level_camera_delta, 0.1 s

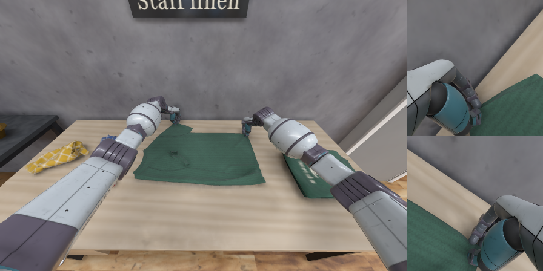R 291 632 700, 0 100 0, 0 0 100, 10, tips 22 44 151, 29 72 153, 6 77 153. L -211 633 824, 0 100 1, -41 1 -91, 0, tips 22 -52 149, 29 -71 152, 6 -73 152. Base. Head 0 43. Camera 1451, 0 68 73, 100 0 0

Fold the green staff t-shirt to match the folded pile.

R500503498500500500490t501517495i500490496m500494498 L499502498t501492497i500506498m500503499 B500500500 E500500
